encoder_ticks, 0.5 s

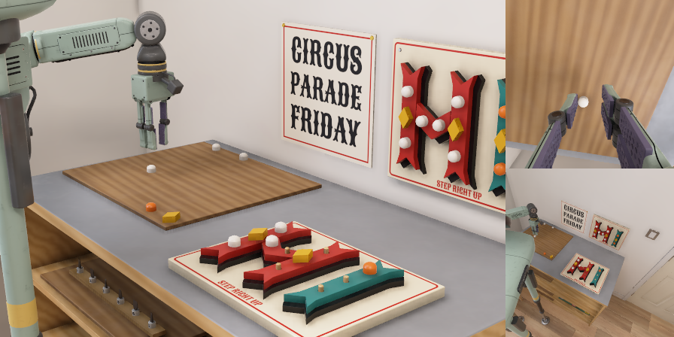R joints -52 100 78 108 76 98 48, 688 -27 97, -1 0 -100, -96 27 1, 32. Torso joints 616. Base. Camera -751 -963 556, 86 42 -30, 43 -90 -1
1459,3185,2935,3272,2916,3166,2589,32,616,0,0,2048

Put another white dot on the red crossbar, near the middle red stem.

1440,3158,2971,3241,2963,3149,2664,32,616,0,0,2048
